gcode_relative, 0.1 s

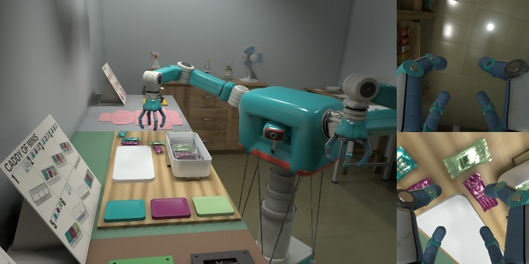R 496 -386 899, 0 1 -100, 22 98 1, 73, tips 0 -43 123, 43 0 123, 0 43 123, -43 0 123. L 335 443 990, 0 0 -100, -85 -52 0, 57, tips 0 35 123, 35 0 123, 0 -35 123, -35 0 123. Base. Camera 1209 865 1323, -59 -75 -30, -80 60 5

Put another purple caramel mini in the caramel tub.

T1 G91 G1 X6.1 Y-8.8 Z-1.1 A0.1 B0.1 C-9.0 S73.7
T2 G91 G1 X0.0 Y0.0 Z0.0 A0.0 B0.0 C0.0 S56.5
